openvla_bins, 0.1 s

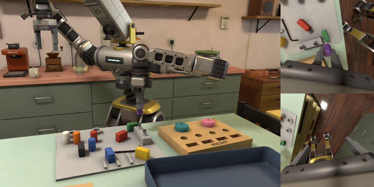R -423 -211 1050, -1 96 27, -83 -16 54, 110. L -1 47 917, -2 96 27, 19 -26 95, 23. Base. Camera 408, 1 -96 -27

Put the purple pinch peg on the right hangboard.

128 128 128 128 128 128 255 145 130 122 128 119 126 1 128 128 128
